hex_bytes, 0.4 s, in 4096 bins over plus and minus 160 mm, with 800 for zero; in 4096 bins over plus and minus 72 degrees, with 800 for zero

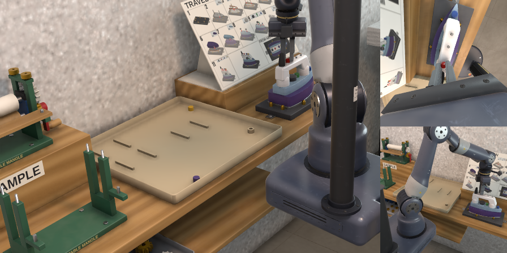R 250 682 1849, 0 100 1, 98 0 -21, 12. Base. Camera 850, -3 44 90, 100 8 0

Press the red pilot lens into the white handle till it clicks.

7F9802828800800800FFF800800800
